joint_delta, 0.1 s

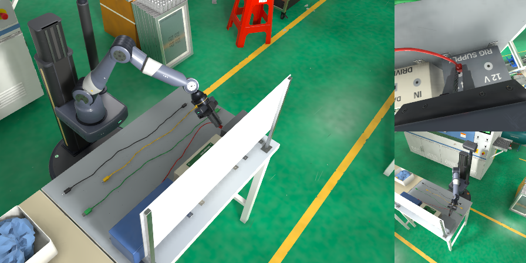R joints -30 41 69 -40 30 53, 677 281 65, 75 7 -66, -10 99 -1, 12. Torso joints 309. Base. Camera 1277 -707 1345, -38 53 -76, 76 64 6

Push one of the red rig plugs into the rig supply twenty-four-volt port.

R491510482464544565488
